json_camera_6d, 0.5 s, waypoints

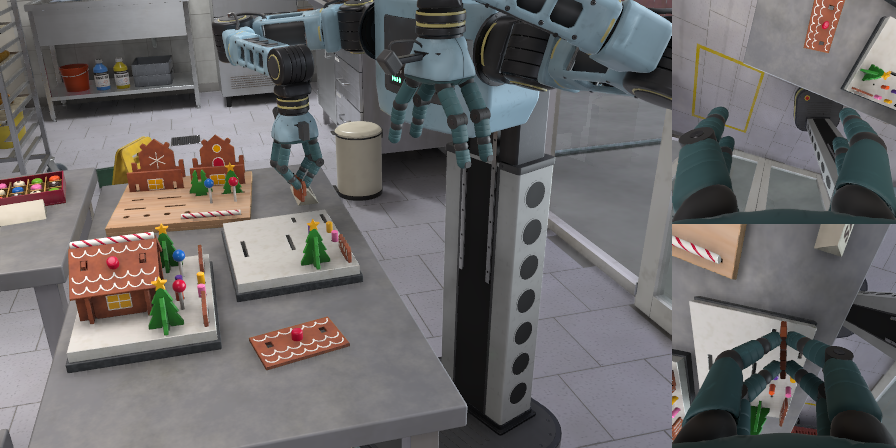R -74 -88 1300, 4 91 42, 89 -22 40, 1, tips 18 -9 130, 19 8 131, -19 7 131, -19 -10 131. L 131 -105 856, 4 91 41, -56 -32 77, 112, tips 19 66 131, 19 -66 131, -19 -66 131, -19 66 131. Base. Camera 563, -4 -91 -41
{"right": {"position": [-0.074, -0.088, 1.300], "rotation": [-0.453, -0.356, 0.817, 0.891, -0.219, 0.398], "gripper": 0.001, "thumb": [0.018, -0.009, 0.130], "index": [0.019, 0.008, 0.131], "middle": [-0.019, 0.007, 0.131], "ring": [-0.019, -0.010, 0.131]}, "left": {"position": [0.131, -0.105, 0.856], "rotation": [-0.830, 0.262, -0.493, -0.557, -0.320, 0.767], "gripper": 0.112, "thumb": [0.019, 0.066, 0.131], "index": [0.019, -0.066, 0.131], "middle": [-0.019, -0.066, 0.131], "ring": [-0.019, 0.066, 0.131]}, "base": [0.000, 0.000, 0.000]}

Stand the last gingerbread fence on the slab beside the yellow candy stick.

{"right": {"position": [-0.026, -0.055, 1.295], "rotation": [-0.247, -0.392, 0.886, 0.968, -0.142, 0.207], "gripper": 0.000, "thumb": [0.018, 0.002, 0.125], "index": [0.019, -0.009, 0.122], "middle": [-0.019, -0.011, 0.121], "ring": [-0.019, 0.008, 0.122]}, "left": {"position": [0.131, -0.105, 0.856], "rotation": [-0.830, 0.262, -0.493, -0.557, -0.321, 0.766], "gripper": 0.112, "thumb": [0.019, 0.066, 0.131], "index": [0.019, -0.066, 0.131], "middle": [-0.019, -0.066, 0.131], "ring": [-0.019, 0.066, 0.131]}, "base": [0.000, 0.000, 0.000]}
